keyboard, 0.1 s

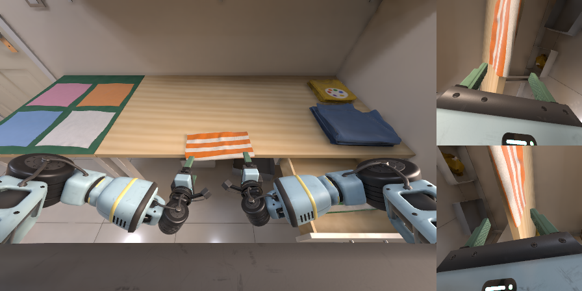R 109 518 314, 0 34 94, 0 -94 34, 86. L -104 517 291, 10 35 93, 0 94 -35, 88. Base. Head 0 52. Camera 1302, 0 78 62, 100 0 0

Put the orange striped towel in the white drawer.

R> f1 w4 L> w4
